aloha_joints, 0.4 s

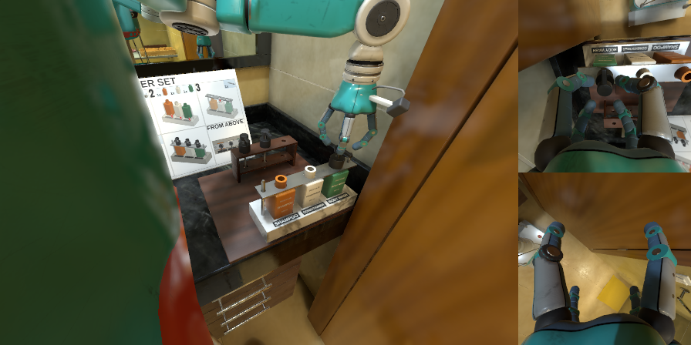R joints 85 140 -38 128 -52 87 -63, 236 -437 626, 56 -3 -83, -7 -100 -1, 126, tips 0 -73 123, 72 0 123, 0 72 123, -72 0 123. L joints 52 54 -57 94 72 -86 82, 476 301 189, 1 0 -100, -81 -59 -1, 43, tips 0 29 123, 28 0 123, 0 -28 123, -28 0 123. Torso joints 600. Base. Head 58 38. Camera 121 73 407, 42 67 -62, 85 -53 0
[0.900, 0.950, -0.986, 1.634, 1.256, -1.496, 1.432, 0.34, 0.000, 0.029, 0.123, 0.028, 0.000, 0.123, 0.000, -0.028, 0.123, -0.028, 0.000, 0.123, 1.486, 2.439, -0.667, 2.229, -0.909, 1.520, -1.093, 1.00, 0.000, -0.073, 0.123, 0.072, 0.000, 0.123, 0.000, 0.072, 0.123, -0.072, 0.000, 0.123, 0.600, 0.000, 0.000, 0.000, 1.013, 0.667]

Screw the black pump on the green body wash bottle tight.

[0.862, 0.917, -1.008, 1.589, 1.212, -1.445, 1.413, 0.30, 0.000, 0.024, 0.123, 0.024, 0.000, 0.123, 0.000, -0.024, 0.123, -0.023, 0.000, 0.123, 1.487, 2.440, -0.667, 2.229, -0.909, 1.520, -1.093, 1.00, 0.000, -0.073, 0.123, 0.072, 0.000, 0.123, 0.000, 0.072, 0.123, -0.072, 0.000, 0.123, 0.600, 0.000, 0.000, 0.000, 1.012, 0.667]
